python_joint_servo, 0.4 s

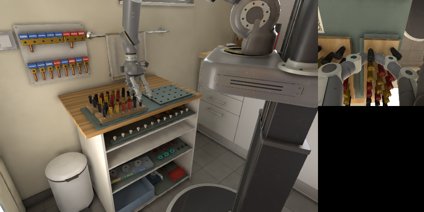R joints -5 53 -27 103 28 42 152, 561 -144 91, -5 3 -100, -87 48 6, 12, tips 0 -19 176, 30 113 167, 0 16 178, -30 112 167. Torso joints 870. Base. Camera 63 660 485, 36 -82 -45, -91 -40 1
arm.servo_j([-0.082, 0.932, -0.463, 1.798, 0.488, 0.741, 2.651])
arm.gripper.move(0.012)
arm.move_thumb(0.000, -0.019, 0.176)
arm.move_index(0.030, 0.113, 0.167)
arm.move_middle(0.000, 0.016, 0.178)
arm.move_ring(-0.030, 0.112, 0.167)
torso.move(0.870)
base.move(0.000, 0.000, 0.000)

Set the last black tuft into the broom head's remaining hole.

arm.servo_j([-0.078, 0.943, -0.458, 1.794, 0.497, 0.732, 2.649])
arm.gripper.move(0.016)
arm.move_thumb(0.000, -0.021, 0.176)
arm.move_index(0.030, 0.112, 0.167)
arm.move_middle(0.000, 0.019, 0.179)
arm.move_ring(-0.030, 0.111, 0.167)
base.move(0.000, 0.000, -0.001)
